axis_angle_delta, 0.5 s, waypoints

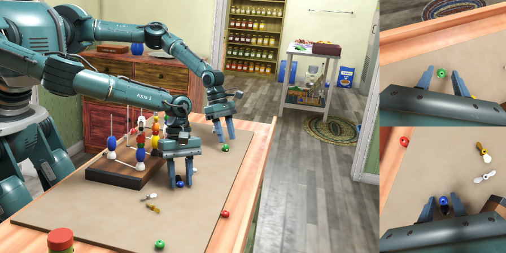R 614 -132 29, 17 -20 -97, -77 -64 0, 38. L 677 181 61, 37 -21 -91, -50 -87 0, 44. Base. Camera 873 -1000 508, -26 91 -33, 95 29 6

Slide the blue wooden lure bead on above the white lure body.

right position: 0.0 0.0 -0.1; gripper: 0.0
left position: 0.0 0.0 0.0
base: 0.0 0.0 0.0
